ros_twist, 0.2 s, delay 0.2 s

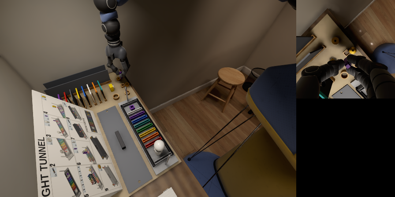R 629 -543 128, 1 0 -100, -92 38 -1, 4, tips 0 -14 176, 15 12 178, -15 12 178. Base. Camera 549 94 663, -9 -62 -78, -99 13 1

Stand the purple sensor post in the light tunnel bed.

twist: {linear: {x: -0.048, y: 0.179, z: 0.154}, angular: {x: 0.01, y: -0.02, z: -0.02}}
gripper: {position: 0.000}
thumb: {thumb_x: 0.000, thumb_y: 0.000, thumb_z: 0.000}
index: {index_x: 0.000, index_y: 0.000, index_z: 0.000}
middle: {middle_x: 0.000, middle_y: 0.000, middle_z: 0.000}
cmd_vel: {linear: {x: 0.000, y: 0.000}, angular: {z: 0.00}}
